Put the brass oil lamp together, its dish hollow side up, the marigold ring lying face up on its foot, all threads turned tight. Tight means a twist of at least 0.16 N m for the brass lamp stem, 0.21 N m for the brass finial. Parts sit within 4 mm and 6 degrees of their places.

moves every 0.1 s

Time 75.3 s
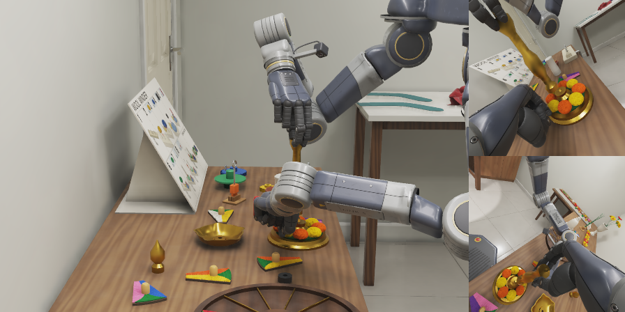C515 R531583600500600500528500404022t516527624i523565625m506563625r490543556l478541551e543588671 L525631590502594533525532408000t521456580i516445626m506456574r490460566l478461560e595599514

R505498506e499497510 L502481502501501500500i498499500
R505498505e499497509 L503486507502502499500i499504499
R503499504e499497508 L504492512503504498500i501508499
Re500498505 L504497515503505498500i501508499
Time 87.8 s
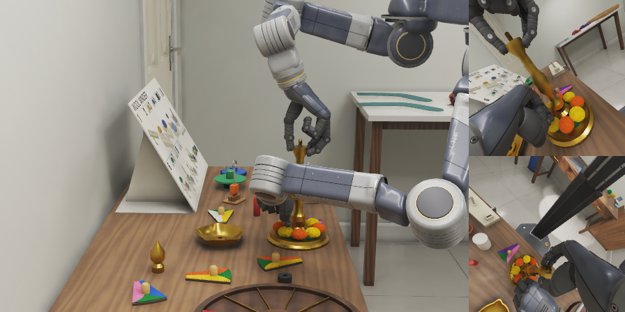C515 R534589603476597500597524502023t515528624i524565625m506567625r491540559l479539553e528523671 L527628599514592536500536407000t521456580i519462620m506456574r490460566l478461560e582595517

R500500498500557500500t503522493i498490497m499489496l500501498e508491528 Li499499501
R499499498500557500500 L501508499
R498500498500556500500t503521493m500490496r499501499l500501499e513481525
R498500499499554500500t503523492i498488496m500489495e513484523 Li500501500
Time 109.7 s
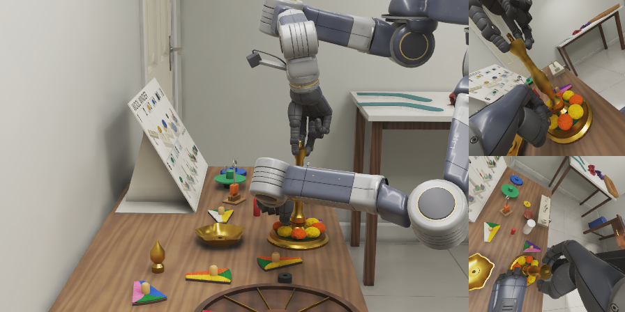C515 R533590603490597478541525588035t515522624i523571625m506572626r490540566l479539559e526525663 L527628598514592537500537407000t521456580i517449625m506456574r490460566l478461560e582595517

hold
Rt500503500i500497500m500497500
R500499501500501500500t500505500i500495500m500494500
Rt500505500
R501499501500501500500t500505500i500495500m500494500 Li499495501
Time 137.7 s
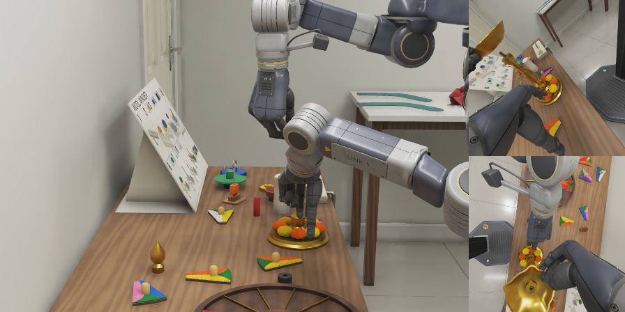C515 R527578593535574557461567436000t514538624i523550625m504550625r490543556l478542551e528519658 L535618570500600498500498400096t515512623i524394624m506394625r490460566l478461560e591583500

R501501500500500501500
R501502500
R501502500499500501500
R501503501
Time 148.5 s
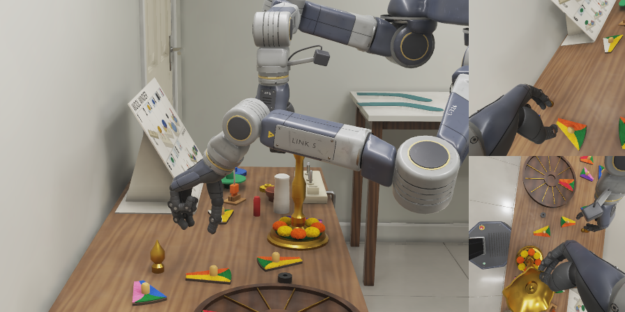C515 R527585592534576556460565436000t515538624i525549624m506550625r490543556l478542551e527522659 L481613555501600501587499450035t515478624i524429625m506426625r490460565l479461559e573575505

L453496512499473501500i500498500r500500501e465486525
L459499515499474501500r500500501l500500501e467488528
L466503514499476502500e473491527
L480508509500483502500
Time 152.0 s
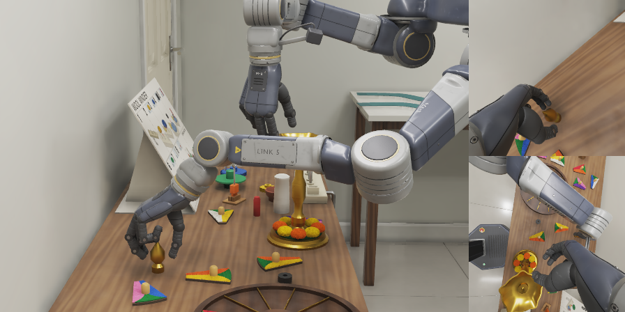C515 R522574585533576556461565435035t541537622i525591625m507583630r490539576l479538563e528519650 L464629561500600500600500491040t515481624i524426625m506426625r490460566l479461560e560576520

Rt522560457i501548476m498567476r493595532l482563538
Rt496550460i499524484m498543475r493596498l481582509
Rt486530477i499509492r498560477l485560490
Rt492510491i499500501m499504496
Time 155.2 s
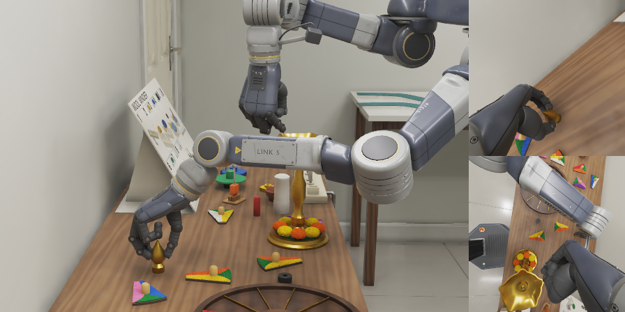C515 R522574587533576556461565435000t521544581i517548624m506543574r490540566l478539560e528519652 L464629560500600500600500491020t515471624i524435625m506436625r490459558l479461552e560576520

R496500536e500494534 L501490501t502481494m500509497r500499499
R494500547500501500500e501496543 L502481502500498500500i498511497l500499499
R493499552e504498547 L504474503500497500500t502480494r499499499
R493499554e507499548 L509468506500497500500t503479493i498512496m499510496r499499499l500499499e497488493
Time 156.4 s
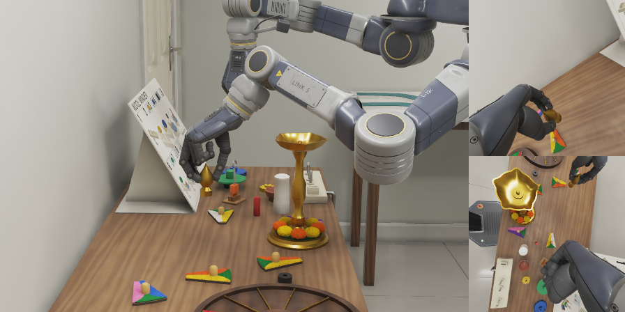C515 R513575652534576555460565435000t521544581i517548624m506543574r490540566l478539560e543526707 L488594575499600500600500506020t515471624i524436625m506437625r490457556l478458551e558566514

R497499526 L534466521500496499500e488485508
R499499513 L534467520500496500500e487484511
R500500504 L533467520500496500500e486483513
L534467521500496499500e484474515
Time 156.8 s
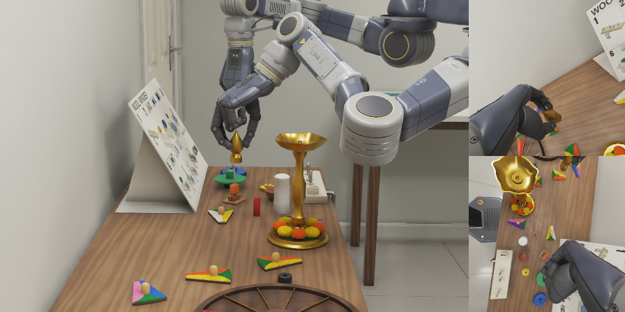C515 R511575660534576556460565435000t521544581i517548624m506543574r490540566l478539560e546527711 L502579584499600500599501513020t515471624i524436625m506437625r490457556l478458551e553559519

L535467522500496499500e485459511
L537471523500496499500e487449512
Re499500499 L540477524500495499500e490449515
L541485525500495499500e492452519
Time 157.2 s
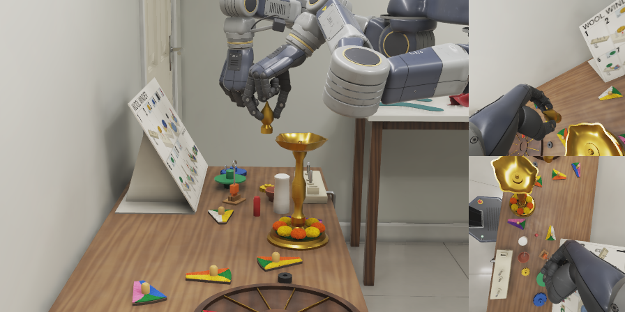C515 R511575659534576556461565435000t521544581i517548624m506543574r490540566l478539560e546527711 L518567594499600500598501519020t516471624i524436625m506437625r490457556l478458551e548540524

L540493525500496499500e495454521
L534501521500497499500e498462520
L524508514500497499500e500473515
L514513508500497499500e500485509
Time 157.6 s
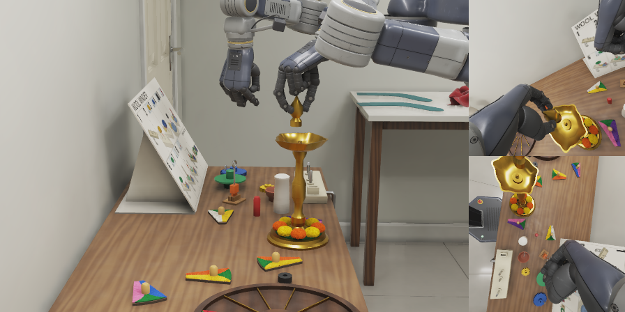C515 R511575660534576556460565435000t521544581i517548624m506543574r490540566l478539560e546527711 L532568602500600500597501525020t516471624i524436625m506437625r490457556l478458551e546523532

L506513503e500494504
L503509500e501497500
L501503499
Lt501478493
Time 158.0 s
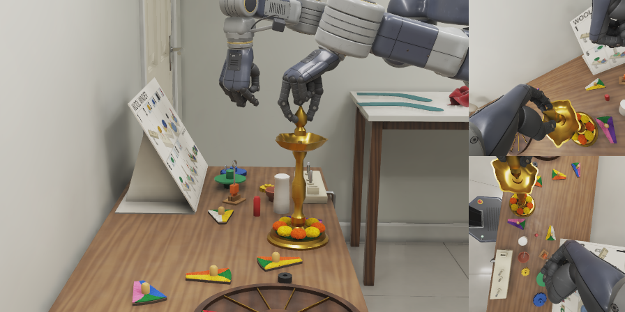C515 R511575659534576556461565435000t521544581i517548624m506543574r490540566l478539560e546527711 L534572603500600499596500526020t516471624i524436625m506437625r490457556l478458551e547521534

hold
hold
hold
hold
R502499498 L501499498
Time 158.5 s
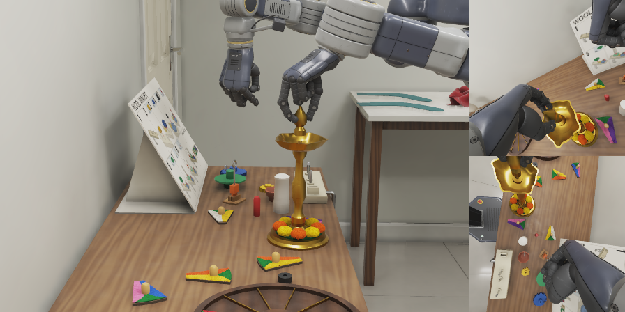C515 R511575659534576556460565435000t521544581i517548624m506543574r490540566l478539560e546527711 L534572603500600500597500526020t515471624i524436625m506437625r490457556l478458551e547521534

hold
hold
R501499499
hold
R501499498500500501500
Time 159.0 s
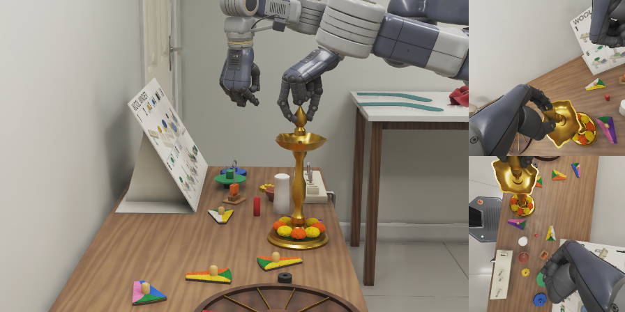C515 R511575659534576556460565435000t521544581i517548624m506543574r490540566l478539560e546527711 L533572603500600500597500526020t515471624i524436625m506437625r490457556l478458551e547521533

R500499493498499501500
R499499487496499502500
R497502477493498504500
R495508470489496505500
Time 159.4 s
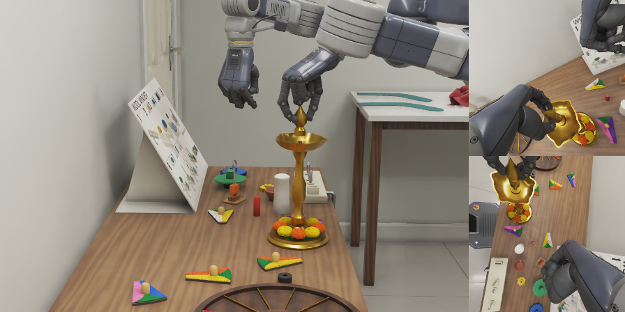C515 R510576651529582550460558429000t521544581i517548624m506543574r490540566l478539560e545529710 L533572603500600500597500526020t515471624i524436625m506437625r490457556l478458551e547521533

R496521474486495506500
R498534483485495506500e508533513
R500543493484496505500e516539518
R502548499484496505500e523545520
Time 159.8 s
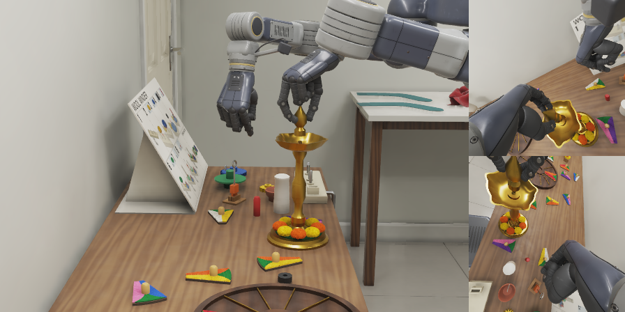C515 R508592645519593532461537415000t521544581i517548624m506543574r490540566l478539560e547542714 L533572603500600500597500526020t515471624i524436625m506437625r490457556l478458551e547521533

R505548498484495506500
R509545492484495506500
R513538483484495505500
R517530475484494504500e523539501
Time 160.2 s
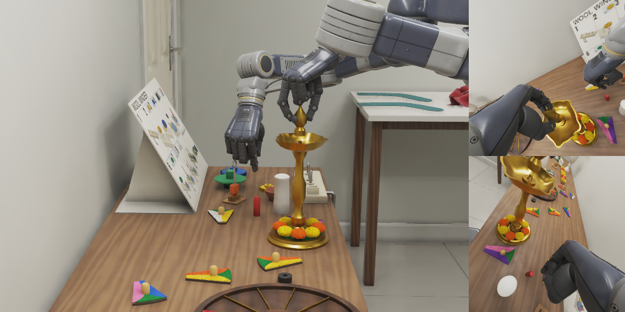C515 R512611639510599509466512407000t521544581i517548624m506543574r490540566l478539560e559564719 L533572603500600500597500526020t515471624i524436625m506437625r490457556l478458551e547521533

R521521468484494504500e519534497
R524515462484495504500e517533493
R526511459484495503500e516532490
R527510459485494503500e515531488
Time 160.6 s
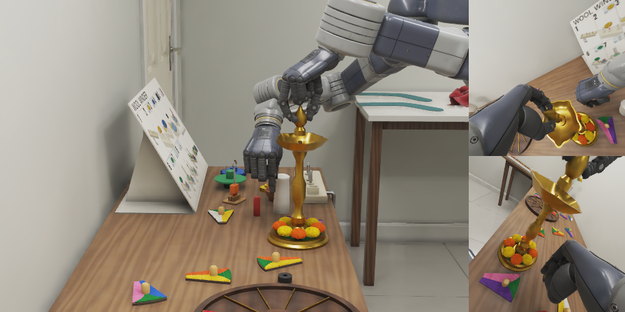C515 R522617621505599486475487404000t521544581i517548624m506543574r490540566l478539560e567578717 L533572603500600500597500526020t515471624i524436625m506437625r490457556l478458551e547521533

R523511466487495502500e515528488
R517512474489496502500e515524489
R511514484491497501500e515519491
R506515493493498501500e514515493
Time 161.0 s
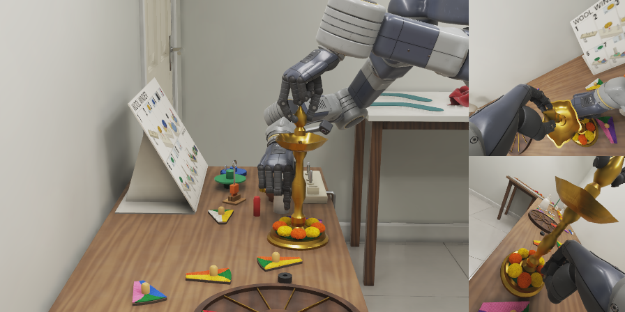C515 R528623611504596471481472406000t521544581i517548624m506543574r490540566l478539560e574589712 L533572603500600500597500526020t515471624i524436625m506437625r490457556l478458551e547521533

R502514498495498501500e512511495
R501512500496499500500e509508496
R501507500
R501502500499500500500
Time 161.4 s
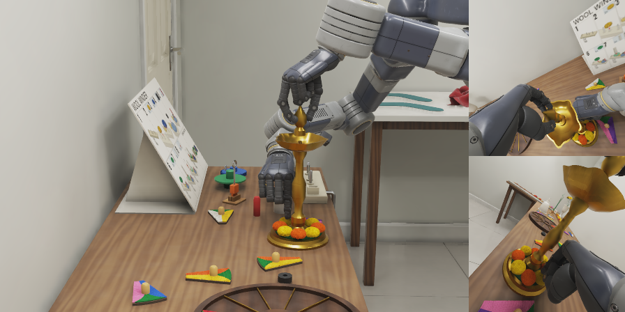C515 R528627610504594466482467407000t521544581i517548624m506543574r490540566l478539560e578592710 L533572603500600500597500526020t515471624i524436625m506437625r490457556l478458551e547521533

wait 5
R501500500
hold
hold
R501501500
R501503500
R501505500
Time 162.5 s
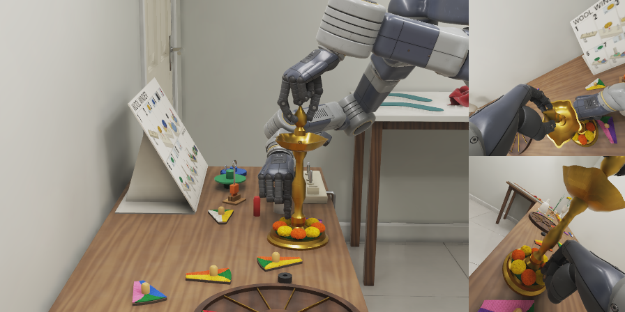C515 R528628610504594465482467408000t521544581i517548625m506543574r490540566l478539560e579593710 L534572603500600500597500526020t515471624i524436625m506437625r490457556l478458551e547521533

R501505500501499500500
R501506500
hold
R501506499501500500500
hold
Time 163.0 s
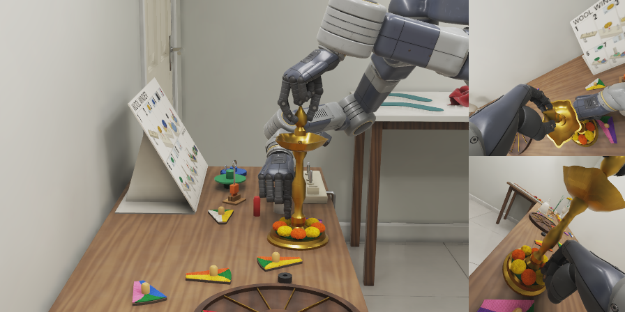C515 R528628610504594465482466408000t521544581i517548625m506543574r490540566l478539560e579593710 L534572603500600500597500526020t515471624i524436625m506437625r490457556l478458551e547521533

hold
R501507500
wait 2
L501501500e501496499
L501503499e502494498
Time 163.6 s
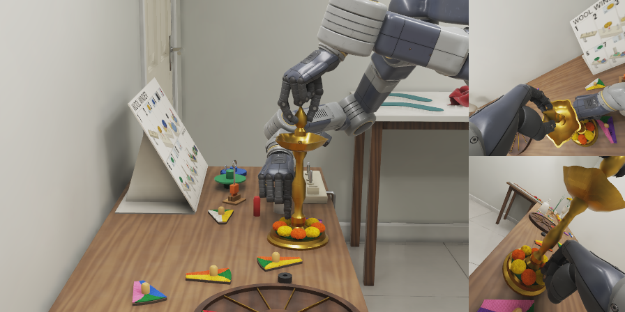C515 R528628610504594465482466408000t521544581i517548625m506543574r490540566l478539560e579593710 L534572603500600500597500526020t515471624i524436625m506437625r490457556l478458551e547521533

L501504499e503492499
L501504499e503492499
L501503499e501497499
R501506500 L501503499501499500500t503478492i498513496m500510495
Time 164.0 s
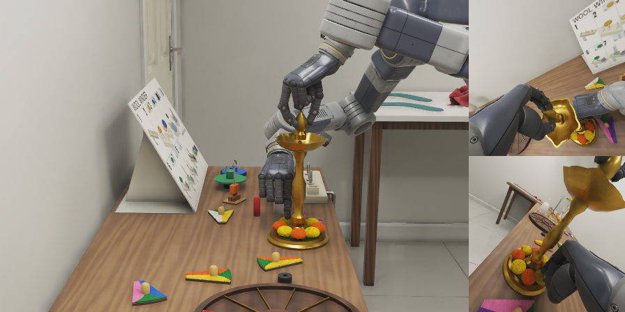C515 R528628610504594465482466408000t521544581i517548625m506543574r490540566l478539560e579593710 L534574603500600500596500526020t515471624i524436625m506437625r490457556l478458551e548518533

L500503499
Ri500499499 L500502499500500500500
L501501500
R501507500i500498499 L501501500
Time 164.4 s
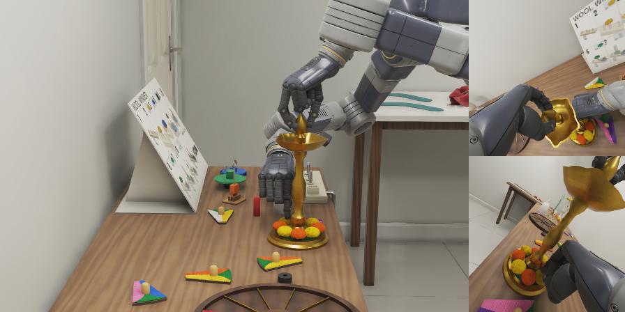C515 R528628610504594465482466408000t521544581i517549624m506543574r490540566l478539560e579593710 L534576603500600500596500527020t516471624i524436625m506437625r490457556l478458551e547519533

Ri500503501
R501507500
Ri500501500
hold
Ri500499500 Lt502475491i498514495m500511495
Ri501493498 L501499500500501500500t503473490i497515495m500512495
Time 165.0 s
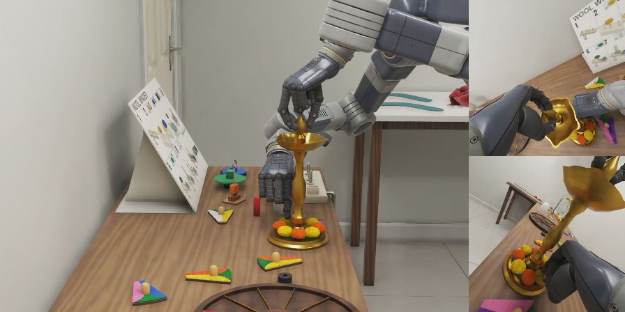C515 R528628610504594465482466408000t521544581i517549624m506543574r490540566l478539560e579593710 L534576603500600500596500527020t515471624i524436625m506437625r490457556l478458551e547519533

Ri501492497 L501499500500503500500
Ri501493497 L501499500500506500500
Ri501492497 L501499500500512500500
Ri501493497 L501500500500530500500t502473490e513505468
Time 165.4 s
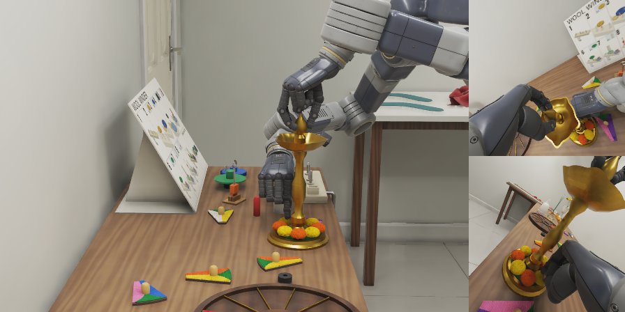C515 R528628610504594465482466408000t521544581i517547624m506543574r490540566l478539560e579593710 L534576603500600500599500517020t516471624i523435625m506437625r490457556l478458551e548520530

Ri501492496 L501500500500546500500
Ri502492496 L502499500501551500500e527517448
R501506501i502489495 L502499500500550500500e532500455
Ri502491496 L502500501500546501500e527501467
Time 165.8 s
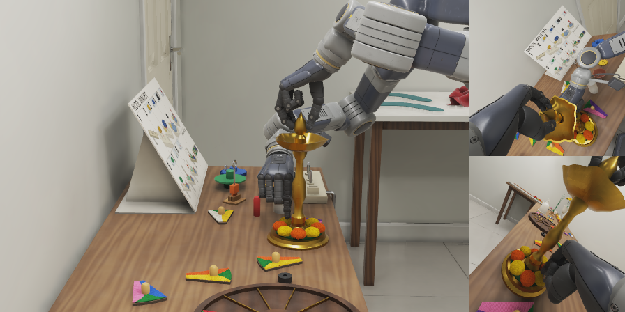C515 R527627610503594465482466408000t521544581i518545623m506543574r490540566l478539560e579593710 L534576603500600500585500448020t516471624i523435626m506437625r490457556l478458551e559523510

R503507502i501491496 L502499501500542501500
L502499500500541500500e506530486
R502507501i500492496 L501499500500542499500
Ri501493497 L501499500500543500500
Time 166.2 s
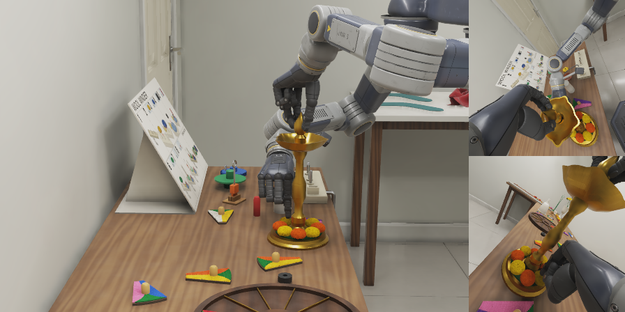C515 R527627610503594465482466408000t521544581i519542622m506543574r490540566l478539560e579593710 L534576603500600500538500408020t516471624i523435626m506437625r490457556l478458551e562534504

L502499500500545500500e485530514
L502499500500550500500
Ri501495497 L502500500499554500500e475516532
Ri501495497 L502500500499556500500
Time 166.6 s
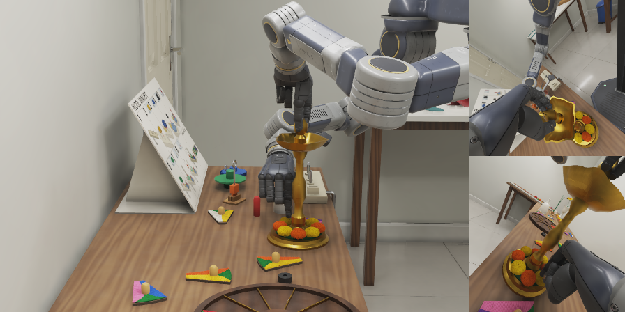C515 R528627610504594465482466407000t521543581i519540621m506543574r490540566l478539560e579593710 L534576603500600500466500406020t515471624i523435626m506436625r490457556l478458551e554545513

Ri501496498 L502499500499555501500e473498545
R501508502i500499499 L502500499499553501500e477493545
L502500499499545500500e483483537
Ri499499499 L502499499499532500500e490478526
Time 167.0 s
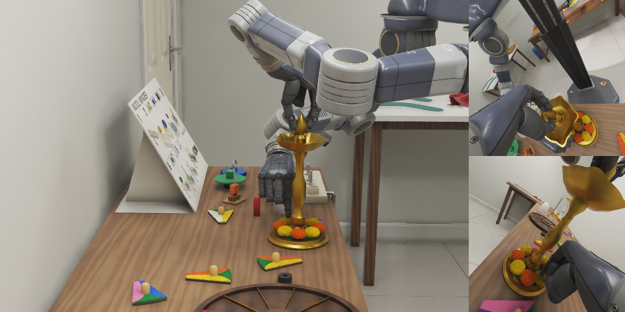C515 R528628610504594465482466408000t521544581i519540621m506543574r490540566l478539560e579593710 L534576603500600501410501456020t515471624i523436625m506437625r490457556l478458551e545542531

R501507501 L502499499499519501500e495484515
hold
hold
L502499498500500500500
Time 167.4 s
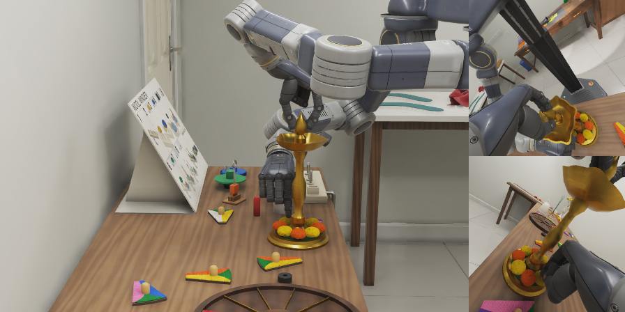C515 R528628610504594465482466407000t521544581i519541621m506543574r490540566l478539560e579592710 L534576603500600501404500472020t515471624i523436625m506437625r490457556l478458551e544538534

Ri500498499
hold
L501499499500500500500
Ri500497499
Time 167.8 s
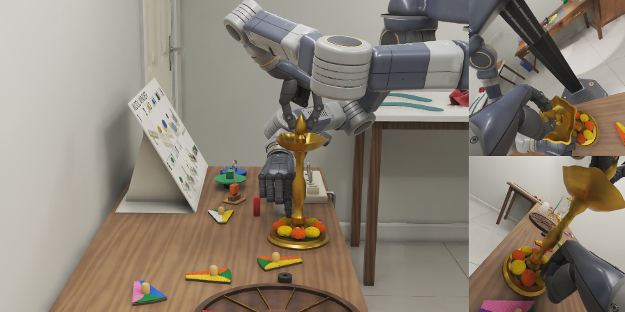C515 R528628610504594465482466407000t521544581i519541621m506543574r490540566l478539560e579592710 L534576603501600501404501472020t515471624i523436625m506437625r490457556l478458551e544538535

Lt501473490i499515495
hold
Lt501482494i499510497m500508496
Ri500498499 L502500499499499501500t501496499i499502499m500502499e501494498
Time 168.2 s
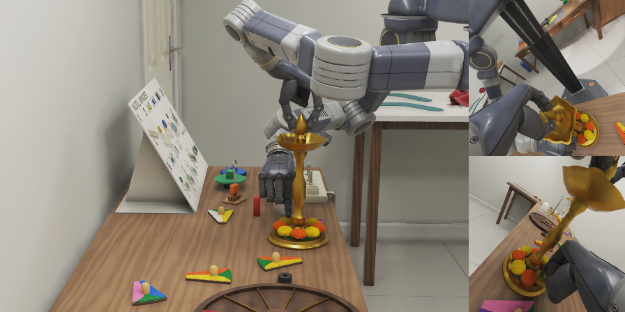C515 R528627610504594465482466407000t521544581i519540621m506543574r490540566l478539560e579592710 L534576603501600502404501472020t515471624i524436625m507437625r490457556l478458551e543539535

L502500499499498501500t501501500i499499500m500499500e502491496
Ri500499499 L501500498499495501500t501502500i499497500m500497500e503492493
Ri500500499 L501500499499486501500t501502500i499496500m500496500
Ri499500500 L501500499498467502500t501503500i500494500m500494500r500500501l500500501e512496470
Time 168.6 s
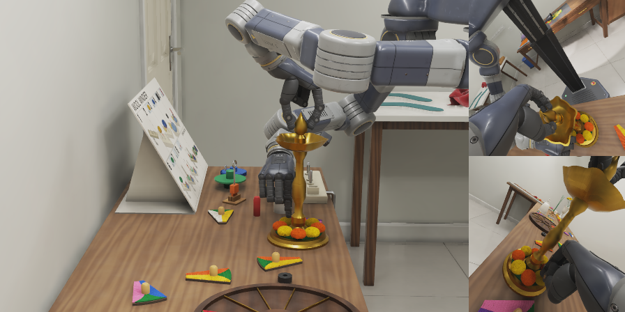C515 R528628610504594465482466407000t521544581i519541621m506543574r490540566l478539560e579593710 L534576603500600500407500463026t515475624i523433625m507434625r490457556l478458551e545536532

L500501499498451503500t500503500i500496500r500500503l501502503
L500500499498444502500t500502500i501498500r500503505l501503504
L500500500498443502500t500501500r500502506l500501503
L500500500497443501500t500499500r500501503l500501502e526475468
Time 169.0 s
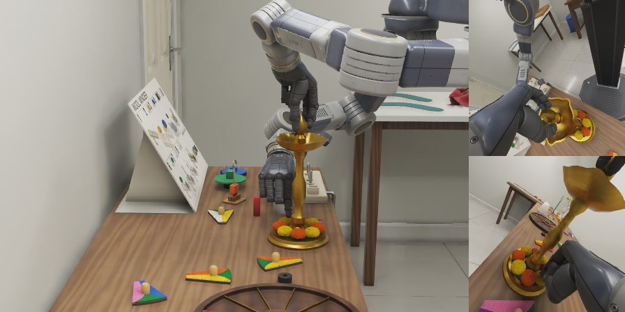C515 R528627610504594465482467407000t521544581i519540621m506543574r490540566l478539560e579592710 L534576603498600495461494408033t515478624i523430625m507430625r490460560l478460554e554533514

L500500501498445501500r500500502l500500502
Ri499501500 L500500501498451500500r500500502
Ri499502500 L500500500498455499500l501500502e511475497
L499500500498457499500r500500502e502489502
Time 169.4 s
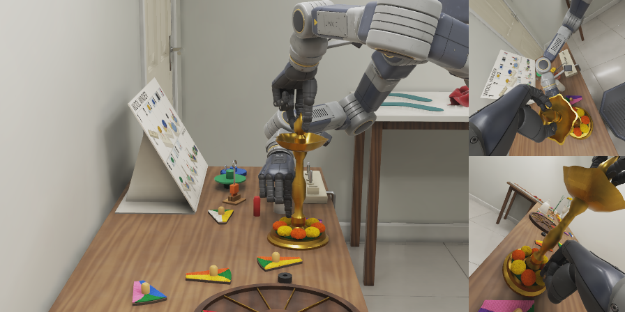C515 R528627610504594465482466407000t521544581i518541621m506543574r490540566l478539560e579592710 L534576603503599491535490407032t515477624i523430625m507430625r490460563l478461557e562519508

Ri499502501 L500500501499457499500r500500502l500500502e495497507
L500500500499456498500r500500502l500500502e488504513
Ri499501501 L499500500499452497500e482505521
Ri499501500 L499500500499448497500r500500501
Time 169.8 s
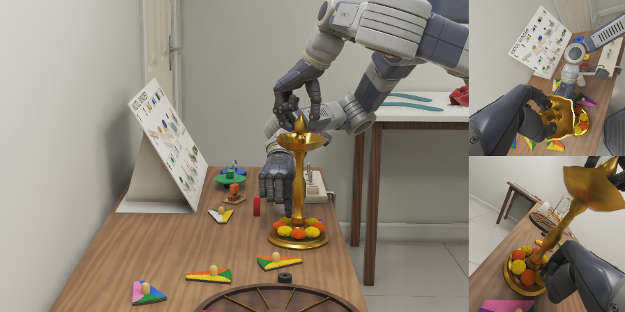C515 R528627610504594465482467407000t521544581i518541622m506543574r490540566l478539560e579592710 L534576603512599494585487449032t515476624i523430625m507430625r490460565l478461559e557519513

L499500499499445497500e480493536
L500500499499444497500
L501501499500444496500
Ri499500500 L501501498501444496500e488492535
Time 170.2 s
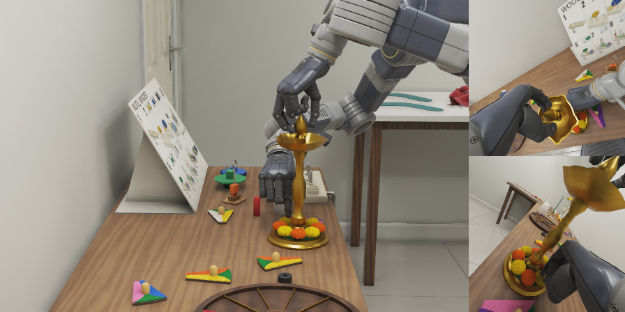C515 R528628610504594465482467407000t521544581i518541621m506543574r490540566l478539560e579592710 L534577603517598506594482528032t515476624i523430625m507430625r490460566l478461559e550516529

L501500498502444496500e493490531
Ri499499500 L501500498502444497500
Ri500499500 L502500498502451498500e495501518
Ri500498499 L502501498502460499500
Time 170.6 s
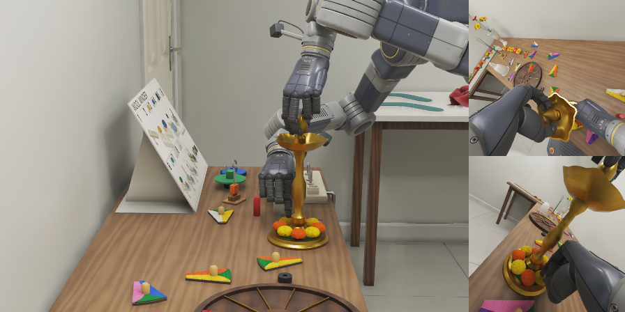C515 R528627610504594465482466407000t521544581i518541621m506543574r490540566l478539560e579592710 L534577603510597520544477587032t515476624i523430625m507430625r490460566l478461559e547514540

Ri500498499 L501500499501473499500
L501500500501485499500
Ri500498499 L501500499501494500500
Ri500498499 L501500499500498500500
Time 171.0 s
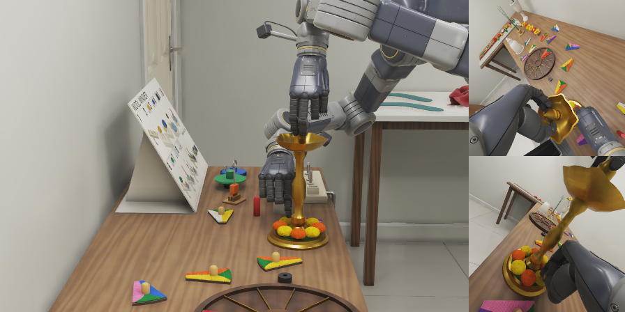C515 R528628610504594465482466407000t521544581i519541621m506543574r490540566l478539560e579592710 L534577603504597524518476595032t515476624i523430625m507430625r490460566l478461559e546515541

Ri500497499
hold
hold
L500500500
Ri500498499 Lt500495500i500505500m500505500
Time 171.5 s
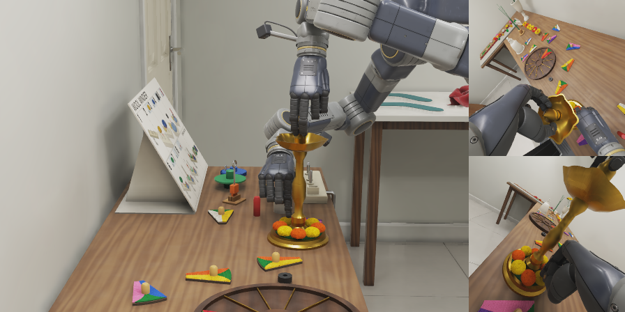C515 R528627610504594465482466407000t521544581i519540621m506543574r490540566l478539560e579592710 L534577603504597524518476595032t515476624i523430625m507430625r490460566l478461559e546515542

L500500500500501500500
Ri500499499 Li500505500
Ri500500499 L501500500501501500500t500501500m500505500
Ri499500500 L501500500501502500500t500495499i500503499m500502499
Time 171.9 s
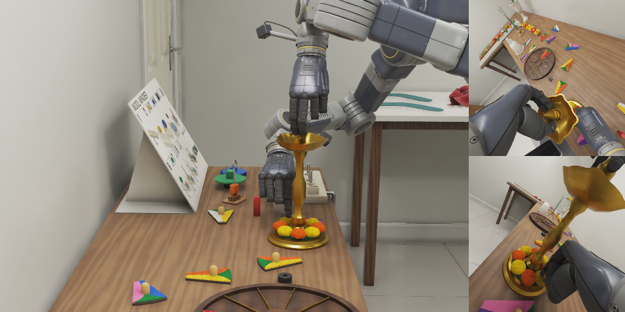C515 R528628610504594465482466407000t521544581i519541621m506543574r490540566l478539560e579592710 L534577603505597524519476595025t515474625i524433626m507434625r490460566l478461559e546516541

L500500500500504500500t501482495i499509497m499507497r500500498l501500499
L500500500500506500500t503469489i498514495m499512494r500500497l501500497
L500500500500510500500t503466486i498516494m499515493e502496498
Ri499500500 L500500500500522501500i498517495r500500497
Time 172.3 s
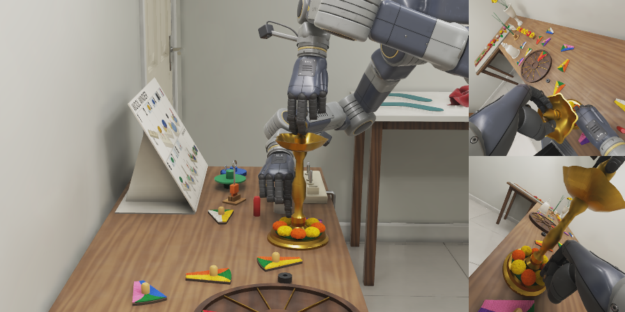C515 R528627610504594465482466407000t521544581i518541622m506543574r490540566l478539560e579592710 L534577603507597523528476593021t516471624i524435625m506436624r490460563l479461557e546515541

Ri499501500 L499500500500540501500t503468487r500500497l500500498
L499500501500553500500l500500498e506501477
Ri499502500 L499500501500558500500t503469487m500514494r500500497l500499498
L499500502500560500500e509507468
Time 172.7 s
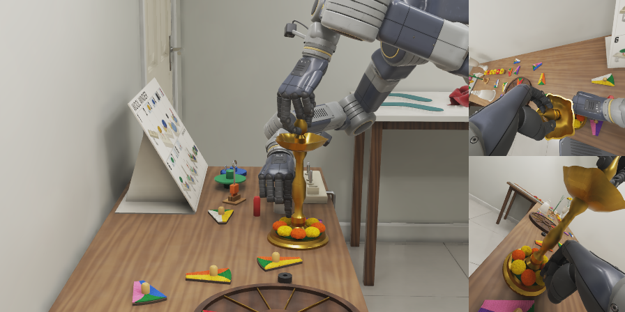C515 R528628610504594465482466407000t521544581i518541621m506543574r490540566l478539560e579592710 L534577603520597513583476551020t515471624i525435625m506436624r490460560l479460554e549516532

L500500502500560500500t503471488i497516494m500513495r500499497l500499498
L501500502500559500500t503472489i497515495l500499498e509518469
L501500502500557500500m500512495r500499498
Ri499501501 L502500502500556500500t502473490r500499498l500499498e506525479
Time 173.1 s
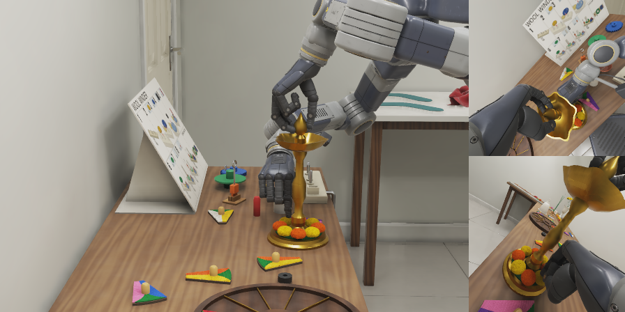C515 R528628610504594465482467407000t521544581i518541621m506543574r490540566l478539560e579592710 L534577603523597492592476468020t515471624i525435625m506436624r490459558l478459552e552523519

Ri499500501 L502500502500556500500i497514495
Ri499500500 L503500502500557500500e501526491
Ri500499500 L503500501500557500500t503474490r499498499
L503500501500557500500
